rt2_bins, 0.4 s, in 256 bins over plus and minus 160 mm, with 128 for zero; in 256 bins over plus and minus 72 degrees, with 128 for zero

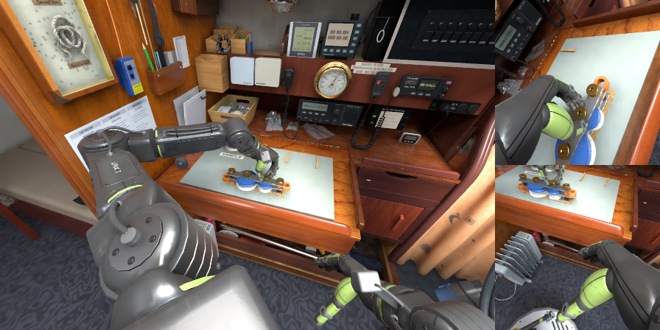R 282 141 63, -42 30 -86, 73 67 -12, 96, tips 15 -12 123, 21 106 124, 4 106 125, -13 107 122, -28 104 102. L 379 483 72, -1 0 -100, -100 -9 1, 17, tips 15 -31 124, 24 -62 125, 6 -63 125, -10 -40 61, -21 -40 55. Base. Head 59 38. Camera 64 78 527, 40 67 -62, 86 -51 0

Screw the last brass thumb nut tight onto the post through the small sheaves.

0 128 128 128 128 128 128 0 128 128 128 128 128 128 128 128 128 128 128 128 128 128 128 129 128 129 128 128 73 249 128 128 128 128 128 128 128 128 128 128 128 126 128 128 126 128 128 128 128 128
